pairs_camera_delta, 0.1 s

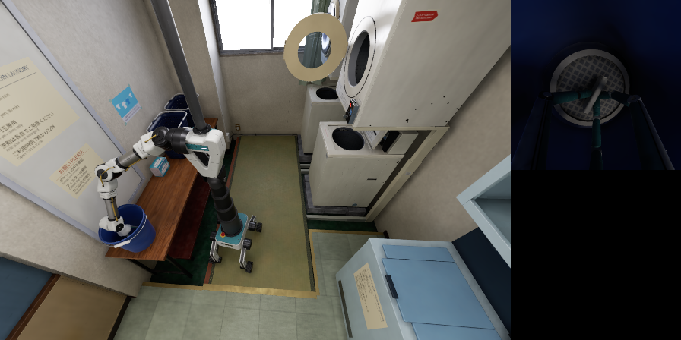R -860 503 1403, 20 58 79, 98 -12 -16, 3, tips 0 -15 197, 3 4 198, -3 3 199. Base. Camera 1950, -6 -68 -73

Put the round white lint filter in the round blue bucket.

position x=+0 y=-1 z=-1 rotation rx=+0.0 ry=-0.1 rz=+0.1 grip=+36 thumb thumb_x=+0 thumb_y=-17 thumb_z=+3 index index_x=+24 index_y=+12 index_z=+2 middle middle_x=-24 middle_y=+12 middle_z=+1 | base forward=+0 left=+0 turn_left=+0.0
